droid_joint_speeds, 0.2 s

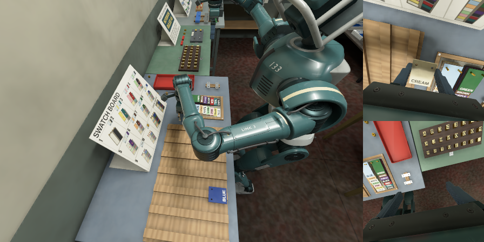R joints 124 80 -92 114 -70 116 -141, 333 -377 1088, 0 -1 -100, -1 -100 1, 110. L joints 81 23 -86 95 -98 91 70, 449 54 868, -1 1 -100, -3 -100 -1, 57. Torso joints 344. Base. Camera 361 584 1515, 12 -60 -79, -99 -13 -5

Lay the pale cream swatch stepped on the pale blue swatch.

[0.00, 0.00, 0.00, 0.00, 0.00, 0.00, 0.00, 0.00, -0.03, -0.54, -0.02, -0.18, -0.05, 0.00, 0.42, 0.58, 0.000, 0.000, 0.000, 0.00]
